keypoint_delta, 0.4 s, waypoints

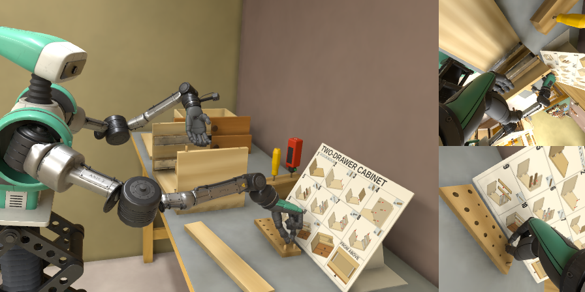R 241 614 1091, 23 94 -24, 84 -7 53, 0, tips 15 38 124, 16 57 125, 6 44 68, -10 40 60, -21 40 54. L -20 382 1385, 34 1 -94, -3 -100 -2, 56, tips 15 -11 124, 21 -83 125, 4 -82 125, -13 -83 122, -27 -85 109. Base. Camera 646, 2 30 95, 100 -5 0

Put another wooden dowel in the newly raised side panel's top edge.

R501494500499501500498501500t501507498i501494498m500500496r500502497l500501499 L500500500501506500500497500t500500500i500500500m500500500r500500500l499500500 B500500500
